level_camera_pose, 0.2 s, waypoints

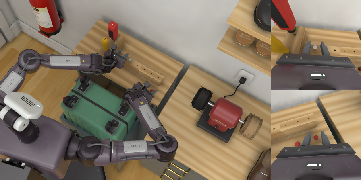R 138 1548 705, 57 62 54, 68 0 -73, 34. L -19 1492 885, 43 58 69, 85 0 -53, 34. Base. Camera 2448, 3 91 41, 100 -3 0
R534887426557562554568500427034 L495873471543558569585500447034 B500500500

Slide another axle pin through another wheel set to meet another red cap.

hold
